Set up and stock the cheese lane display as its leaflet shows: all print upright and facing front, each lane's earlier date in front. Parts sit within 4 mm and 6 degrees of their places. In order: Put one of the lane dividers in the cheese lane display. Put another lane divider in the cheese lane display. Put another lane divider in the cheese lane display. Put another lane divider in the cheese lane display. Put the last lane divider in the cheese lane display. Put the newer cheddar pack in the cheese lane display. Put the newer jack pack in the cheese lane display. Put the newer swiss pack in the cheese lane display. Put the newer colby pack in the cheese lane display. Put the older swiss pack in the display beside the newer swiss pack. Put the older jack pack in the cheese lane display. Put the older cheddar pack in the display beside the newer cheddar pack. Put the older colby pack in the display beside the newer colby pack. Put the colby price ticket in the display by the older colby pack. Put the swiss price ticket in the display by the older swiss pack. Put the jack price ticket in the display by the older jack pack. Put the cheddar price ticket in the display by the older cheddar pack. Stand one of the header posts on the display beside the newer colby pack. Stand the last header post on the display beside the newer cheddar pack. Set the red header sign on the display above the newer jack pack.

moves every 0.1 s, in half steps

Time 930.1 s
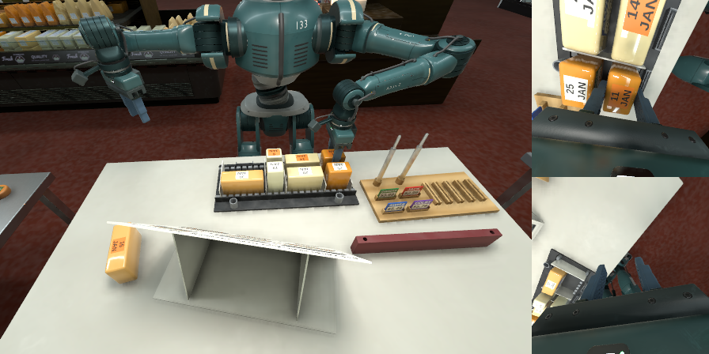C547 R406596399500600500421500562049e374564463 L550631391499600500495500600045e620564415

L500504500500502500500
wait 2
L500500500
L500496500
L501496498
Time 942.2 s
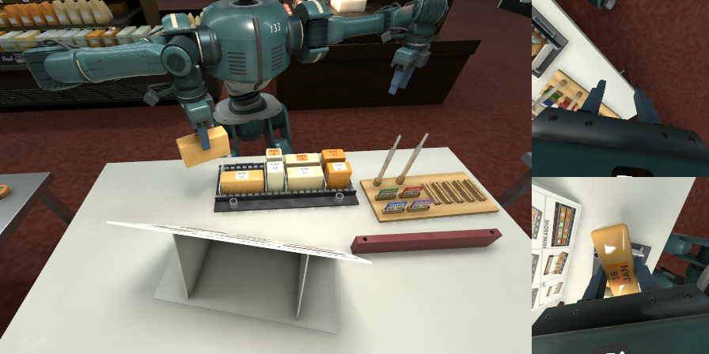C547 R458600377500600499458501591045e384552382 L604595433500600500577500563049e613564503

R601496552500558500500e599464442
R595506546500552500500e601470451
R568520531501536498500e573490468
R536528517501520498500e539504483
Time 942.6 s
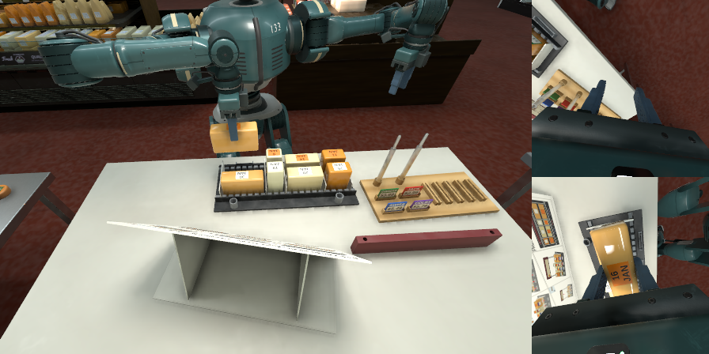C547 R477602386500600499492501600045e403547372 L605595433500600500577500563049e613564503

R513520506e512504493
hold
hold
hold
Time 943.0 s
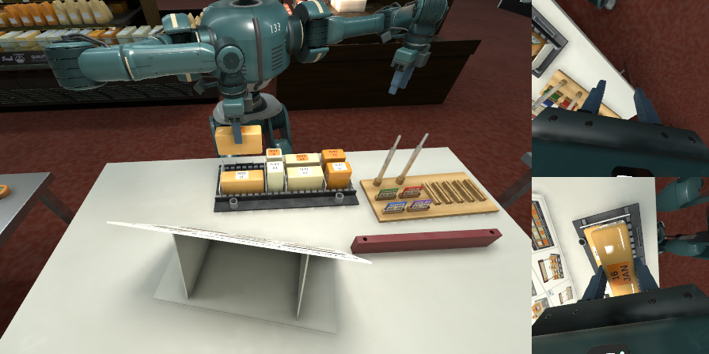C547 R478605387500600500495500600045e404548371 L604595433500600500577500563049e613564503

R501504502
R500516506
R500534506502498501500
R501546504
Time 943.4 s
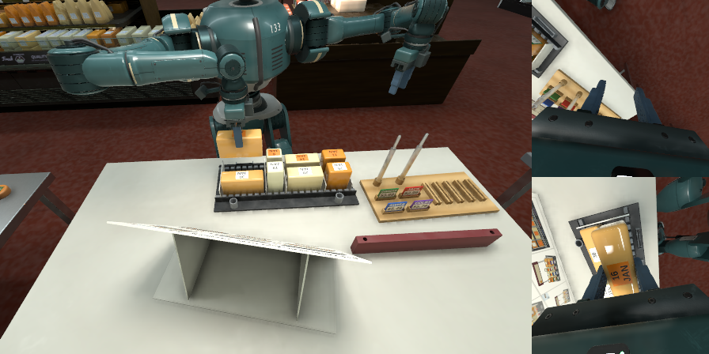C547 R478610388500600501494500600045e405549371 L604595433500600500577500563049e613564503

R500554500
R500556500
R500556500
R500556500499500502500
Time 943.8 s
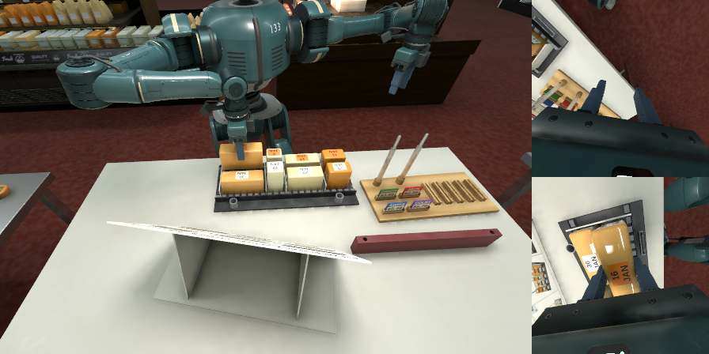C547 R479622388500600501494499600045e406556369 L604595433500600500577500563049e613564503

R498556499
R498552499
R500542500e505518497
R500532500e507510498
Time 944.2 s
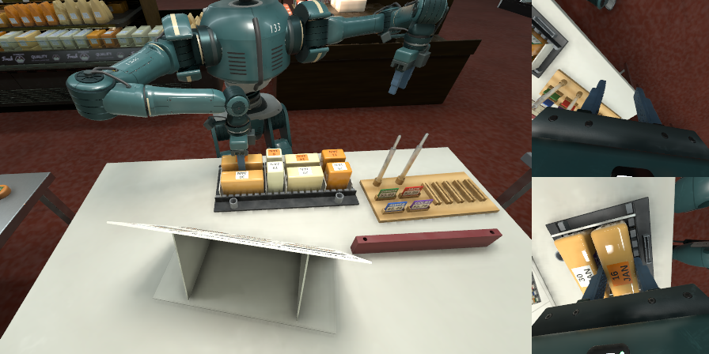C547 R479633388500600501494499600045e407562368 L604595433500600500577500563049e613564503

R500522500
R500516500
R500508500
hold
hold
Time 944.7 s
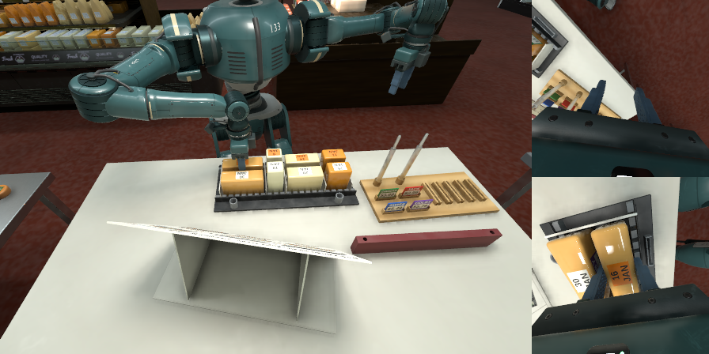C547 R479636388500600501494499600045e408563368 L604595433500600500577500563049e613564504

R498506501499500502510 L500500500500500500467
R498506501500500500504
hold
hold
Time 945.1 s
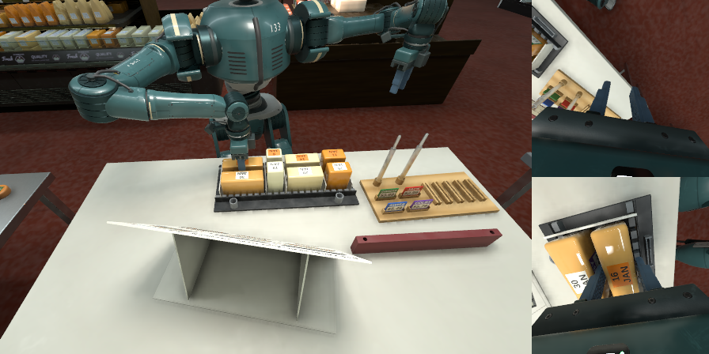C547 R478636388500600501494499600049e407564368 L604595433500600500577500563029e613564504

R500500500499500502500
hold
R500496500 L501498498
R500484500 L502486494500492500500
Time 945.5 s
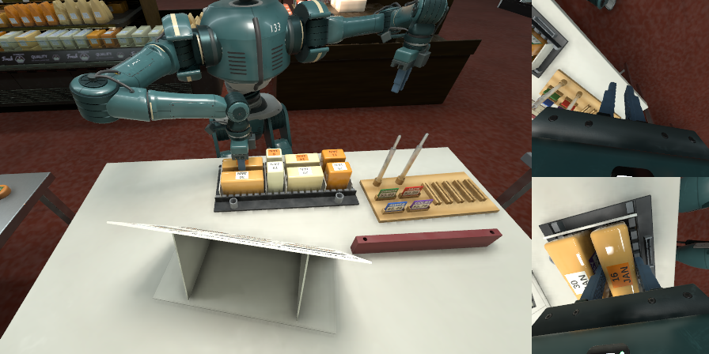C547 R478636388500600500494500600049e408564368 L604595433500600500577500563016e613564503

R500468500 L506474487500482500500
R500452500 L513476472500460500500
R496440499500498500500 L519484458500438500500
R473432494500488500500 L522492448500426500500
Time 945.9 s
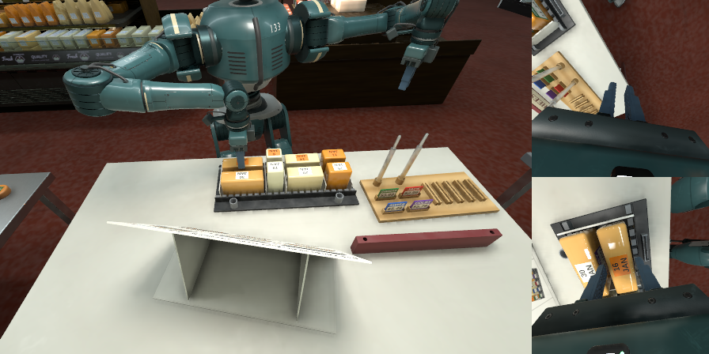C547 R478627388500600500494500600049e406559369 L607591428500600500557500582016e615563497

R445430487500474500500 L523498446501422498500
R420438480502462499500 L521504446499420498500
R406450478502456499500 L518506447498420499500
R399456475500454500500 L516508446498420499500
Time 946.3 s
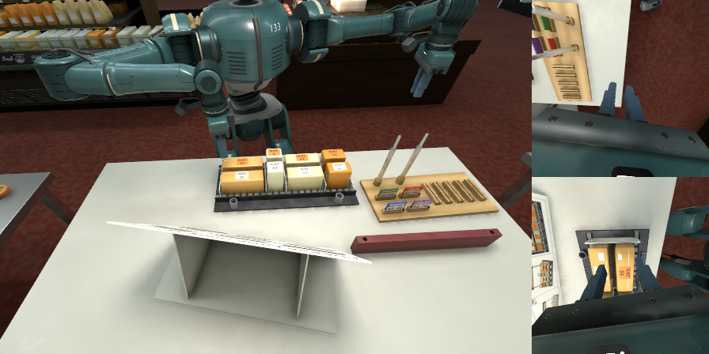C547 R463614384500600501470500595049e388555378 L611591416500600500504500600016e617561487

R397458475500452500500 L516508446501420498500
R397460475500450500500 L514512446501420498500e501490450
R397460473500452500500 L513514445498422499500e499490454
R399460473499452502500 L510516447498422499500e498494458
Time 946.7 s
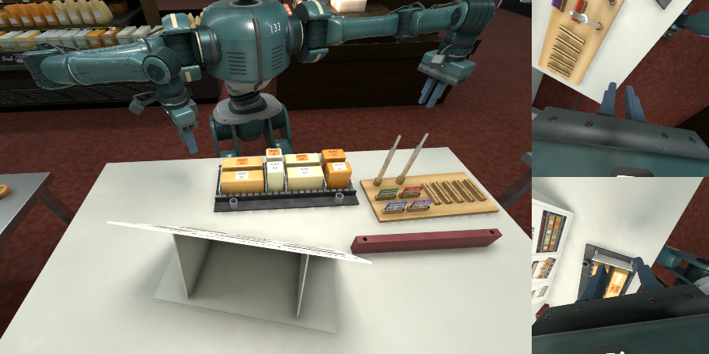C547 R442605378501600500440501580049e368558397 L615593405500600500449500586016e617559477

R399460473499452502500 L508518446498420499500e497496455
R397460473500450500500 L506520445499420498500e496498453
R397462473500450500500 L504520445499420498500e494498452
R397466473499452502500 L502524446500420500500e492498451
